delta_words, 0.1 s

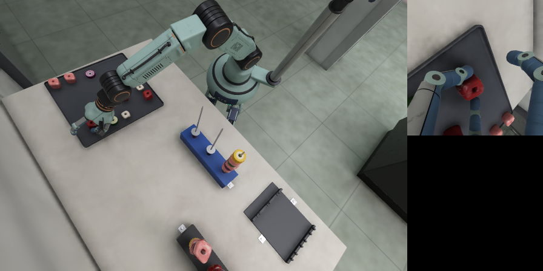R -323 711 332, -53 82 -19, -82 -45 35, 69, tips 0 -12 147, 50 29 147, -50 29 147. Base. Camera 743, 15 90 42, 99 -16 0

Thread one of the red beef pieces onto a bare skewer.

R right 0 close 10t500504500i500500500m510494500 B500500500
